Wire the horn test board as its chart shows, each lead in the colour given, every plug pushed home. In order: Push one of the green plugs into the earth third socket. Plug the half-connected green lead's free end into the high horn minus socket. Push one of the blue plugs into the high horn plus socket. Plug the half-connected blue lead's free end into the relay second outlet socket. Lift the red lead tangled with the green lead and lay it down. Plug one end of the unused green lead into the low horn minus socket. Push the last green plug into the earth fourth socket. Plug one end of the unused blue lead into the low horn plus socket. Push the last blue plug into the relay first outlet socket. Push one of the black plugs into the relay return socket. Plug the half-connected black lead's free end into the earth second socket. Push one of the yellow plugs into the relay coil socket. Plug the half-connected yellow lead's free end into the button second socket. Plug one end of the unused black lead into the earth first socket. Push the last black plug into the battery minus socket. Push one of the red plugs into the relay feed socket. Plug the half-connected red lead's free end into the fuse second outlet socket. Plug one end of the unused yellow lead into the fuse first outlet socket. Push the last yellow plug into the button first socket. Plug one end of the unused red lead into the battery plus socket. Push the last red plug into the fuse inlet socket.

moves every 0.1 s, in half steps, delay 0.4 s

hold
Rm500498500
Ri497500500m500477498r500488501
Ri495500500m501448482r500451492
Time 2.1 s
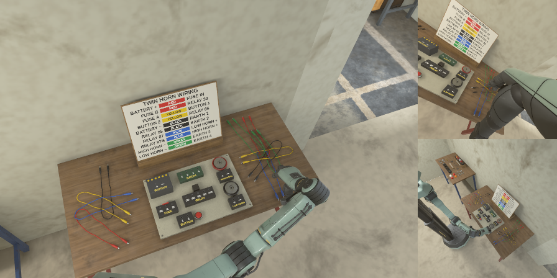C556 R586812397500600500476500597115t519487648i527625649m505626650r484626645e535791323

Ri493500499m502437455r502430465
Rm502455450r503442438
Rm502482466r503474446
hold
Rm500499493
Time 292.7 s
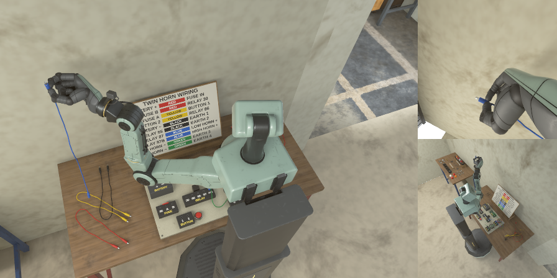C556 R387697431408471474473500596000t523543629i525565631m508554575r486552568e456805414

R505500513t501508496i501492495r500500499
Rt500505498i500495497
Rt500504498
hold
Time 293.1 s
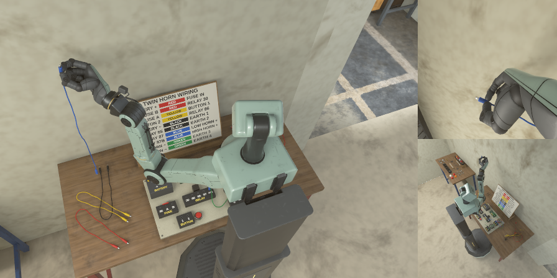C556 R392696444413455480478500598000t523543629i526565631m508554575r486552568e462811418

hold
Ri501496498r500500501
hold
hold
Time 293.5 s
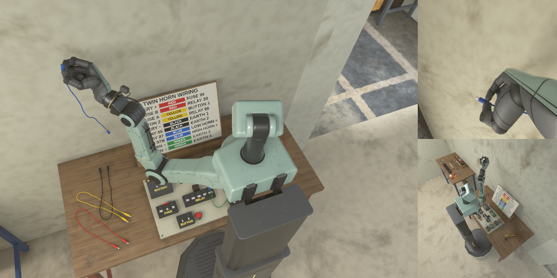C556 R392697445414453481479500598000t523543629i525565631m508554575r486552567e462811418

B495500500
B487500500
B477500499
B468500499
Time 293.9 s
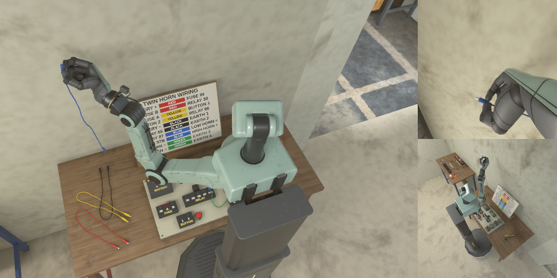C556 R392697445414453481479500598000t523543629i525565631m508554575r486552568e462811418

B459500499
B453500500
B448500500
B444500499
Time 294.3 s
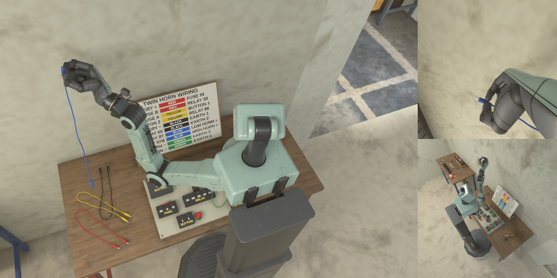C556 R394697440414453481479500598000t523543629i525565631m508554575r486552568e465811409

B441500499
B440500499
B440500500
B443500499
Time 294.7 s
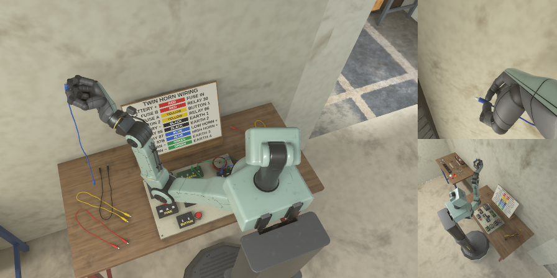C556 R401697419414453481479500598000t523543629i525565631m508554575r486552568e473811388

B447500499
B452500499
B459500500
B467500500
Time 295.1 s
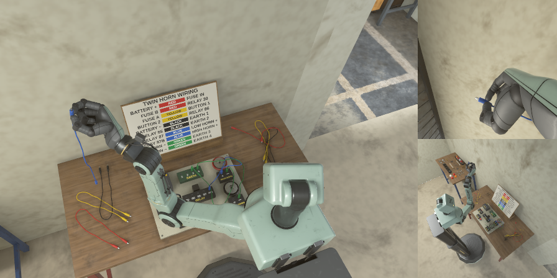C556 R411696394414453482479500598000t523543629i525565631m508554575r486552568e482811364

B476500500
B485500500
B493500500
hold
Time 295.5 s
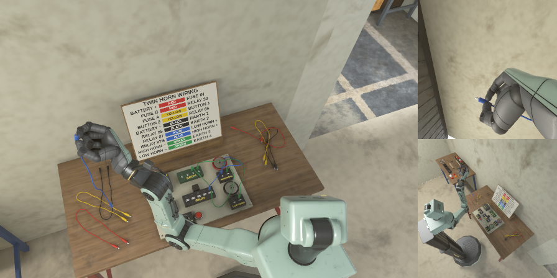C556 R418696375414453482479500598000t523543629i525565631m508554575r486552568e488811347

hold
hold
hold
hold
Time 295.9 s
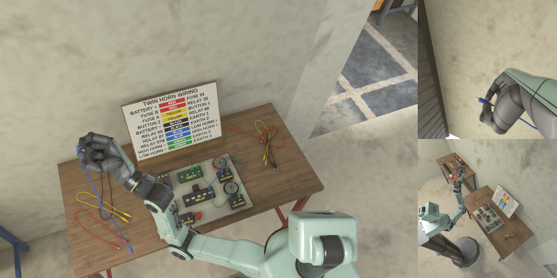C556 R419696370414453482480500598000t523543629i525565631m508554575r486552568e489811343

hold
hold
hold
hold
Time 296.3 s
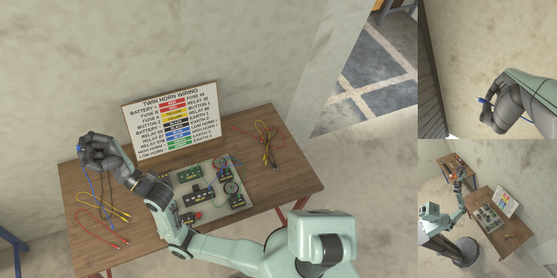C556 R419697371414453482479500598000t523543629i525565631m508554575r486552568e489811343

hold
hold
hold
hold
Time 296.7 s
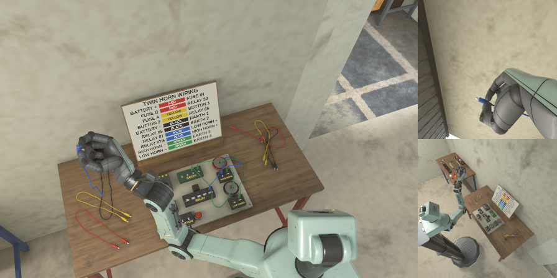C556 R419697371414453482479500598000t523543629i525565631m508554575r486552568e489811343

hold
hold
hold
hold
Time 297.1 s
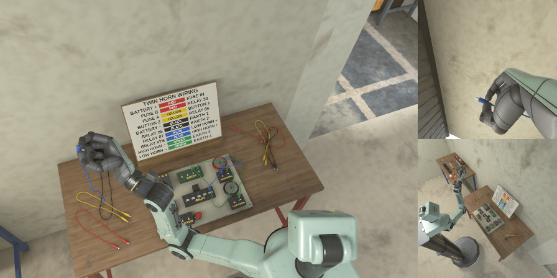C556 R419697371414453482479500598000t523543629i525565631m508554575r486552568e489811343

hold
hold
hold
hold
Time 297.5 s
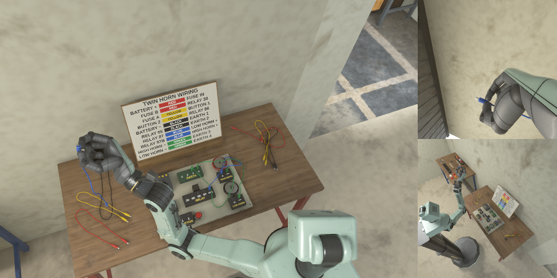C556 R419697371414453482479500598000t523543629i525565631m508554575r486552568e489811343

hold
hold
hold
hold
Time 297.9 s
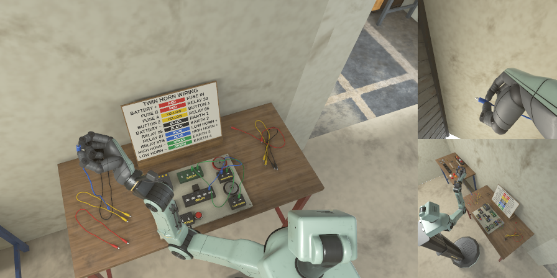C556 R419697371414453482479500598000t523543629i525565631m508554575r486552568e489811343

hold
hold
hold
hold
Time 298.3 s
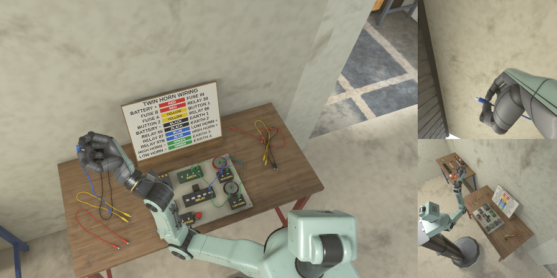C556 R419697371414453482479500598000t523543629i525565631m508554575r486552568e489811343

hold
hold
hold
hold
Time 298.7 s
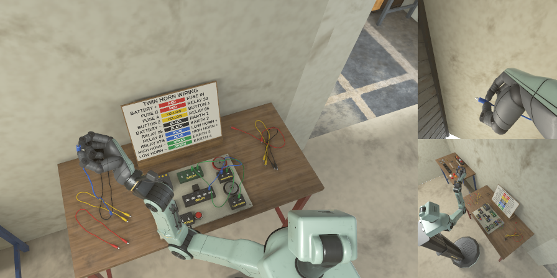C556 R419697371414453482479500598000t523543629i525565631m508554575r486552568e489811343

hold
hold
hold
hold
